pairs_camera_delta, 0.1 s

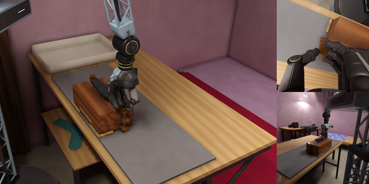R -58 53 1367, -4 85 52, -72 -38 57, 22, tips 0 -22 175, 30 16 176, 0 23 178, -30 17 176. Camera 891, 2 -86 -51

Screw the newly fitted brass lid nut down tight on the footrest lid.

position x=-2 y=+0 z=+1 rotation rx=-0.5 ry=+25.0 rz=+14.7 grip=-15 thumb thumb_x=+0 thumb_y=+9 thumb_z=-3 index index_x=+0 index_y=-2 index_z=+0 middle middle_x=+0 middle_y=-9 middle_z=-2 ring ring_x=+0 ring_y=-1 ring_z=+0
